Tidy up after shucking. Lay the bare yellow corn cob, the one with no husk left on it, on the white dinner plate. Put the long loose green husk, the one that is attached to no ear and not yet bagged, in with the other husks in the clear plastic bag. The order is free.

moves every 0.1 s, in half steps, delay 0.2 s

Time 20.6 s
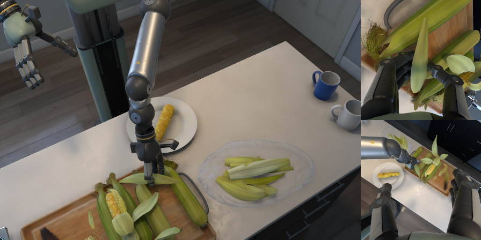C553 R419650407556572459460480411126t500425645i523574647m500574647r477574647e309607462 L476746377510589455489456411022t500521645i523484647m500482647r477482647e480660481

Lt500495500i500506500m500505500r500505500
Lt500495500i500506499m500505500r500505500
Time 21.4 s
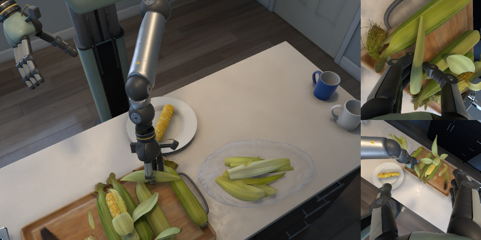C553 R419650407556572459460480411126t500425645i523574647m500574647r477574647e309607462 L476746377510589455489456411000t500511645i523496647m500493647r477493647e480660481

Lt500494499m500506499
Lt500495498i500503498m500504498r500502499
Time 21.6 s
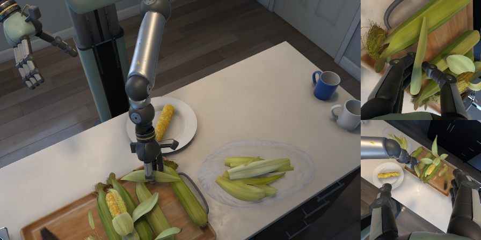C553 R419650407556572459460480411126t500425645i523574647m500574647r477574647e309607462 L476746377510589455489456411000t500511646i523498648m500494648r477496647e480660481

Lt500489495i500505497m500507496r500504497
Lt500485493i500507497m500510496r500506497
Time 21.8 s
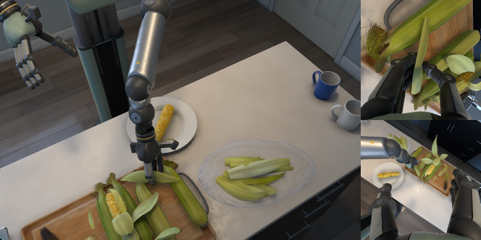C553 R419650407556572459460480411126t500425645i523574647m500574647r477574647e309607462 L476746377510589455489456411000t500511646i523499647m500494648r477498647e480660481

Lt500484492i500507497m500511495r500507497
hold
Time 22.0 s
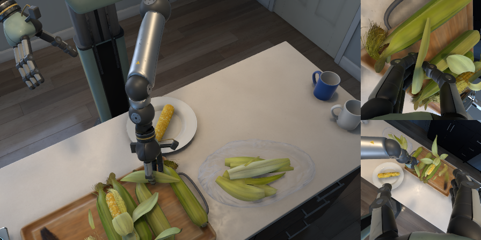C553 R419650407556572459460480411126t500425645i523574647m500574647r477574647e309607462 L476746377510589455489456411000t500510646i523501646m500493648r477500645e480660481

hold
hold
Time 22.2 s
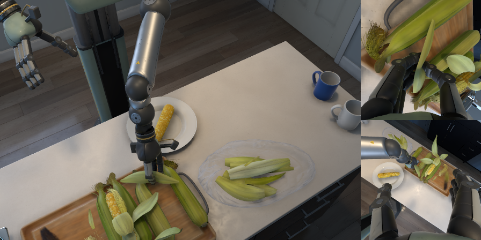C553 R419650407556572459460480411126t500425645i523574647m500574647r477574647e309607462 L476746377510589455489456411000t500510646i523503645m500493648r477502645e480660481

Lr500502499
L501496510
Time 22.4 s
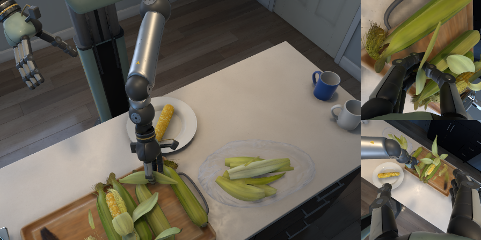C553 R419650407556572459460480411126t500425645i523574647m500574647r477574647e309607462 L476746377510589455489456411000t500509646i523504645m500493648r477503645e480660481

hold
L501496508
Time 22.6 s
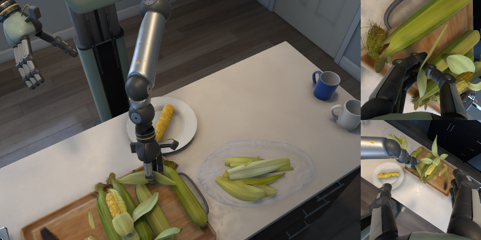C553 R419650407556572459460480411126t500425645i523574647m500574647r477574647e309607462 L476746377510589455488456411000t500509646i523504645m500493648r477503644e481660481

hold
hold
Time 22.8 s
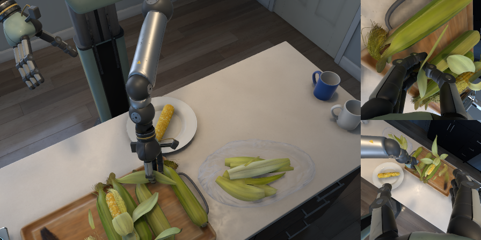C553 R419650407556572459460480411126t500425645i523574647m500574647r477574647e309607462 L476746377510589455489456411000t500509646i523504645m500493648r477503644e482660481

L500486506
L501474508
L503460508
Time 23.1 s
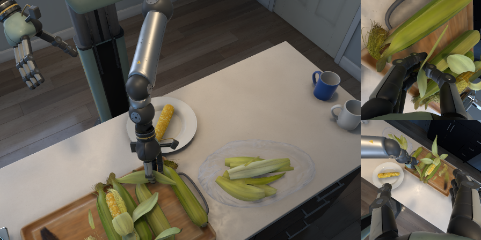C553 R419650407556572459460480411126t500425645i523574647m500574647r477574647e309607462 L476746377510589455489456411000t500509646i523504645m500493648r477503644e482659481

L504450507
L502440506
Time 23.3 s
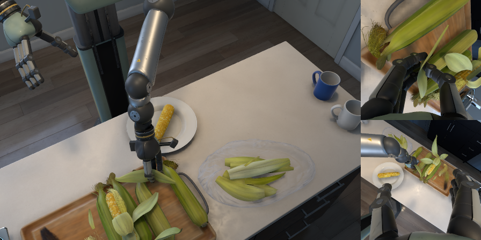C553 R419650407556572459460480411126t500425645i523574647m500574647r477574647e309607462 L476743378510589455488456411000t500509646i523504645m500493648r477503644e485656481

L500438506
L500444506
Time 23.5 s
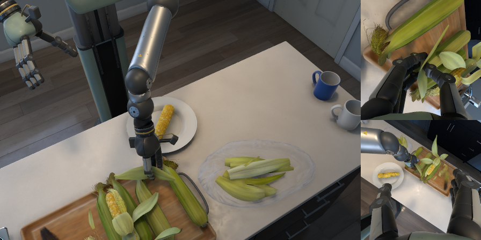C553 R419650407556572459460480411126t500425645i523574647m500574647r477574647e309607462 L476735378510589455488456411000t500509646i523504645m500493648r477503644e488652480

L502456506
L501476504
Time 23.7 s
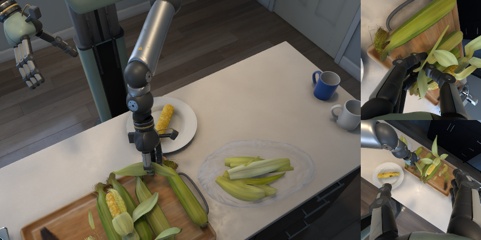C553 R419650407556572459460480411126t500425645i523574647m500574647r477574647e309607462 L476730378510588455488456411000t500509646i523504645m500493648r477503644e490648480

hold
hold
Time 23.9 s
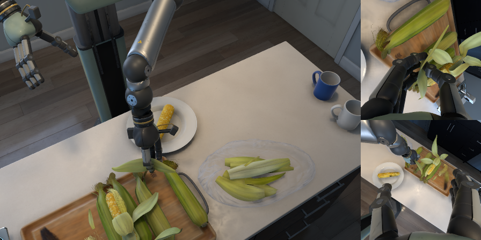C553 R419650407556572459460480411126t500425645i523574647m500574647r477574647e309607462 L476726378510589455488456411000t500509646i523504645m500493648r477503644e490647480

hold
L500498506
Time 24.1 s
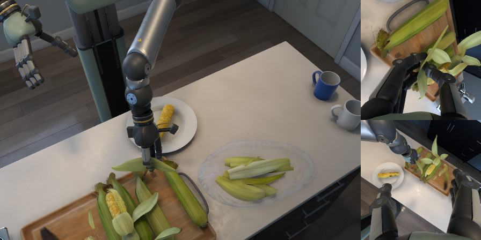C553 R419650407556572459460480411126t500425645i523574647m500574647r477574647e309607462 L476726378510589455488456411000t500509646i523504645m500493648r477503644e490647480

L502496506
L517490507
L535484511499496503500
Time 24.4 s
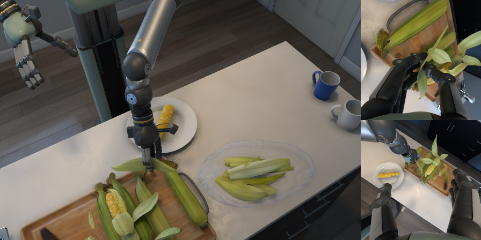C553 R419650407556572459460480411126t500425645i523574647m500574647r477574647e309607462 L476726378510589455488456411000t500509646i523504645m500493648r477503644e490647480

L556480515499494503500
L569476517499494504500
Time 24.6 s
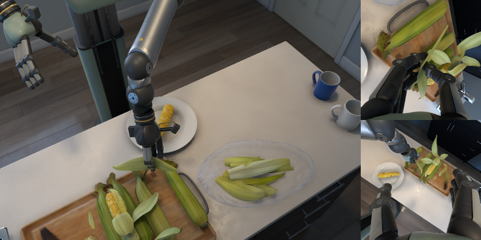C553 R419650407556572459460480411126t500425645i523574647m500574647r477574647e309607462 L480725378510589455490456411000t500509646i523504645m500493648r477503644e494646481

L582474517499492504500
L591476520499492504500
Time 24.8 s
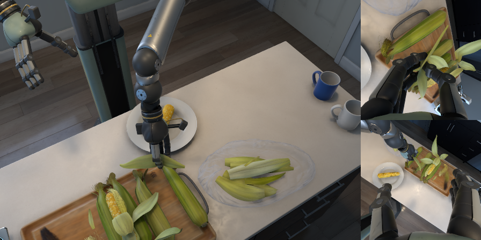C553 R419650407556572459460480410126t500425645i523574647m500574647r477574647e309607462 L487722380510589455492455411000t500509646i523504645m500493648r477503644e501644483

L596478521499492504500
L597484520499492504500
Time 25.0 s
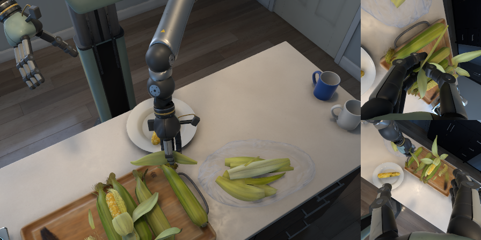C553 R419650407556572459460480410126t500425645i523574647m500574647r477574647e309607462 L500719382510589455497455411000t500509646i523504645m500493648r477503644e508642485

L597490520499492504500
L598494522497492503500
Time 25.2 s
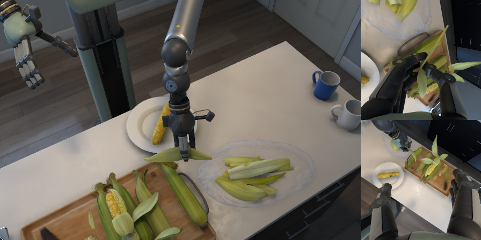C553 R419650407556572459460480411126t500425645i523574647m500574647r477574647e309607462 L508718383510589455499455411000t500509646i523504645m500493648r477503644e514642488

L600496521497490503500
L600498521499492504500
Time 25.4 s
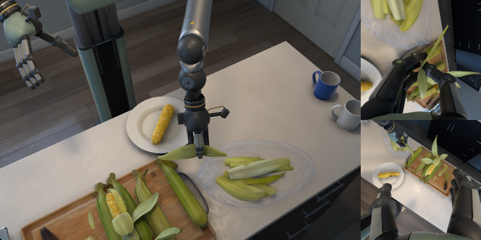C553 R419650407556572459460480410126t500425645i523574647m500574647r477574647e308607462 L519717385510588454503454411000t500509646i523504645m500493648r477503644e520641491

L597500520499492504500
L597506520499492503500
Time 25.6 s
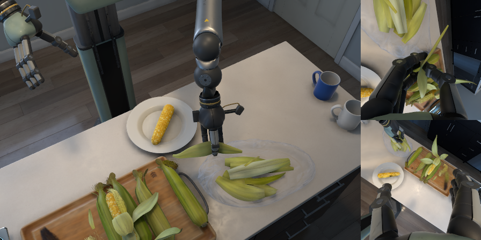C553 R419650407556572459460480411126t500425645i523574647m500574647r477574647e308608462 L530717387510588454506454412000t500509645i523504645m500493648r477503644e524642494

L594518521499492503500
L591532520499490503500
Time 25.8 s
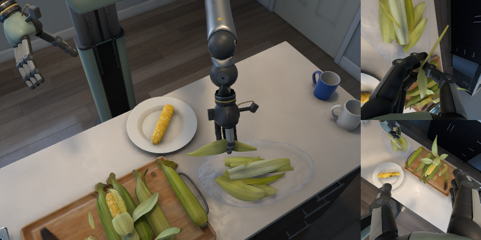C553 R419650407556572459460480411126t500425645i523574647m500574647r477574647e308608462 L543719389511588455510454412000t500509645i523504645m500493648r477503644e526643495

L580550517497490503500
L562566515497492503500
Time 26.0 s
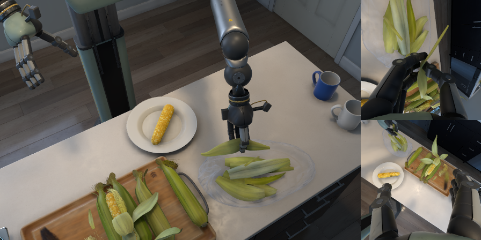C553 R419650407556572459460480411126t500425645i523574647m500574647r477574647e308608462 L550722390511588455514453413000t500509645i523504645m500493648r477503644e526645496

L544572513499492503500e446558472
L528570509499494503500e437562469
